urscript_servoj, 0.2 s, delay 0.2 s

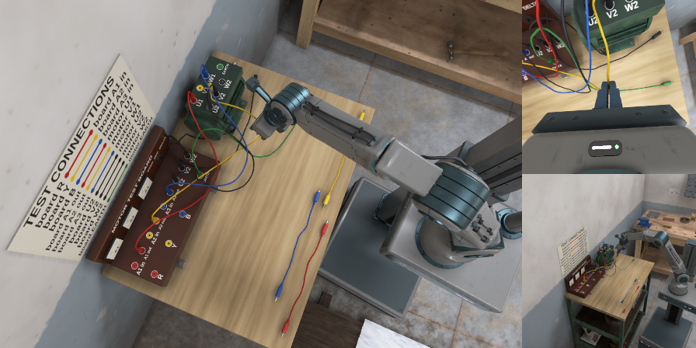R joints 59 29 -40 91 23 47 -9, 70 -599 208, -5 -34 -94, -99 11 1, 3. Torso joints 497. Base. Camera 440 -411 1171, -25 -12 -96, -49 87 2
servoj([1.0278, 0.5138, -0.7051, 1.5964, 0.3992, 0.8131, -0.1556])
rq_move(249)
set_torso([0.497])
set_base([0.000, 0.000, 0.0000])

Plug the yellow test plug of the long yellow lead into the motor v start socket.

servoj([1.0229, 0.5137, -0.7142, 1.5825, 0.3892, 0.8640, -0.1302])
rq_move(255)
set_base([0.000, 0.000, -0.0002])
